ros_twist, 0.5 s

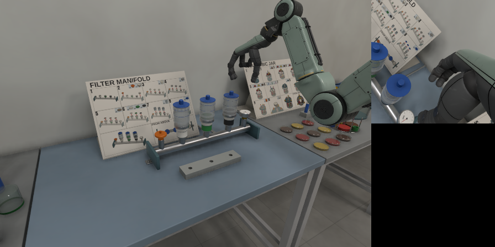R 607 -204 268, 0 0 -100, 100 -7 0, 66, tips 19 13 149, 31 98 150, 8 98 150, -13 48 79. Camera 293 628 473, 53 -73 -43, -81 -58 0

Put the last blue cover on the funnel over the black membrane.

twist: {linear: {x: -0.024, y: -0.092, z: 0.029}, angular: {x: 0.00, y: 0.00, z: 0.00}}
gripper: {position: 0.076}
thumb: {thumb_x: 0.000, thumb_y: 0.001, thumb_z: 0.000}
index: {index_x: 0.000, index_y: 0.002, index_z: 0.000}
middle: {middle_x: 0.000, middle_y: 0.003, middle_z: 0.000}
ring: {ring_x: 0.000, ring_y: 0.000, ring_z: 0.000}
